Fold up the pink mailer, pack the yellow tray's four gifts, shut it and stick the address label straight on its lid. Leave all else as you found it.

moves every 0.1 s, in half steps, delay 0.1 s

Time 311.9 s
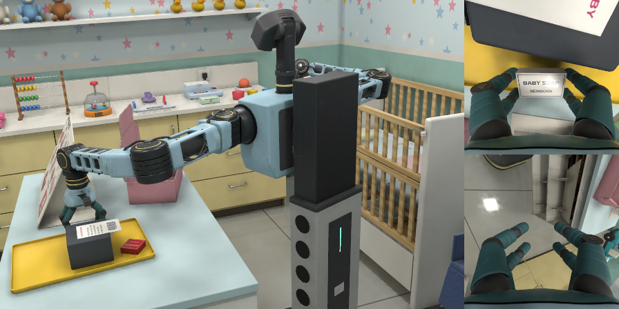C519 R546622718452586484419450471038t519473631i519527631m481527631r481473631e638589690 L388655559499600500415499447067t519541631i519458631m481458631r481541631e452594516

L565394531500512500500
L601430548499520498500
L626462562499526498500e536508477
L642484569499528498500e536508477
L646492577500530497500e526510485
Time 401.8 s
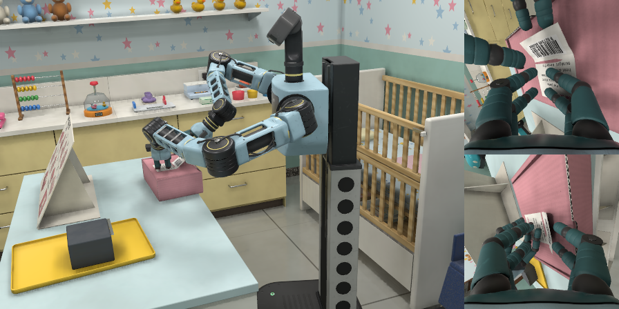C519 R453636658427567490567574504035t518475631i519526631m481525631r481474631e488568733 L436641652495572569504570428012t519514631i519486631m481486631r481513631e492607560

Lr500513503
hold
Lr500514503
Lt500508501
hold
R499500498
L503510500499500498500t500507502
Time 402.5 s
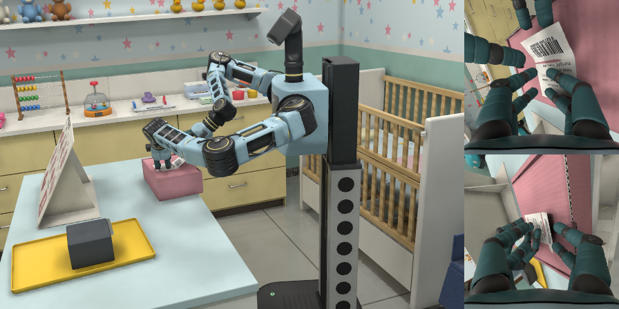C519 R453636658427567490567574504035t518475631i519526631m481525631r481474631e488568733 L436641653495572569504570428012t519514631i519486631m481486631r481513631e492607560

Lr500514503
hold
hold
R504500502
R508500504
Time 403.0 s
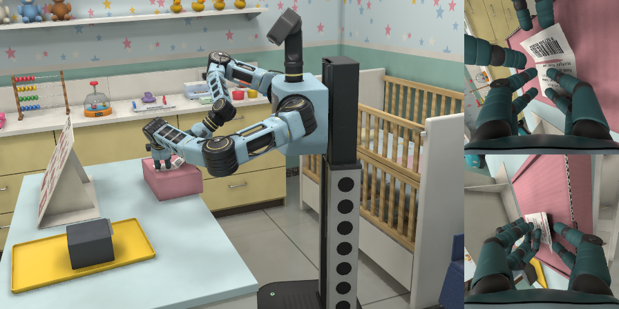C519 R452636658427567490567574504035t518475631i519526631m481525631r481474631e488568733 L436641653495572569504569428012t519515631i519486631m481486631r481513631e492607560

R512500506 Lt500506503
R514500505 Lr500515504
R512500506
R511500504
hold
